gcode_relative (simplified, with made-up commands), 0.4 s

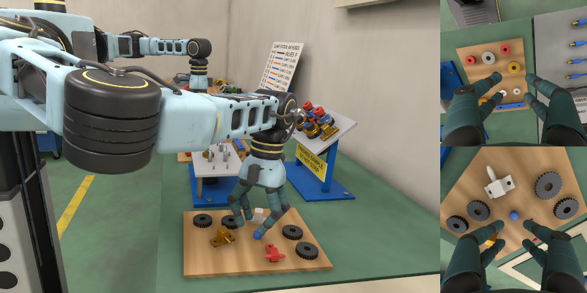R 465 -280 58, -10 -10 -99, 75 -67 -1, 29, tips 18 -22 131, 19 23 131, -19 22 131, -19 -22 131. L 406 313 137, 0 0 -100, 16 99 0, 36, tips 19 26 131, 19 -26 131, -19 -26 131, -19 26 131. Base. Camera 308 -759 392, 16 93 -34, 99 -16 3

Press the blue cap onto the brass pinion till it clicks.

T1 G91 G1 X-1.1 Y-0.8 Z-11.1 A0.0 B-0.2 C-0.2 S29.2
T2 G91 G1 X0.0 Y0.0 Z0.0 A0.0 B0.0 C0.0 S35.7
